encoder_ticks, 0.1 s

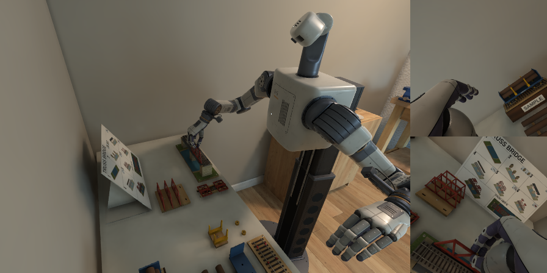R joints 6 50 -20 131 37 -74 29, 438 -227 153, -1 3 -100, 96 28 0, 0, tips 15 41 124, 21 56 124, 5 56 123, -10 40 66, -22 39 59. L joints -49 5 89 142 94 -56 -25, 208 499 328, 56 14 -82, -79 -21 -58, 96, tips 15 12 123, 21 -106 124, 4 -106 125, -13 -107 122, -28 -104 102. Torso joints 781. Base. Camera 568 729 778, -16 -85 -51, -98 18 1
2121,2620,1825,3542,2468,1203,2375,0,15,41,124,21,56,124,5,56,123,-10,40,66,-22,39,59,1489,2106,3062,3668,3117,1407,1758,96,15,12,123,21,-106,124,4,-106,125,-13,-107,122,-28,-104,102,781,0,0,2048

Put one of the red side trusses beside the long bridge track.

2114,2618,1822,3537,2461,1212,2373,0,16,46,122,21,54,123,5,54,122,-10,40,66,-21,39,59,1489,2106,3062,3668,3117,1407,1758,96,15,12,123,21,-106,124,4,-106,125,-13,-107,122,-28,-104,102,781,0,0,2048
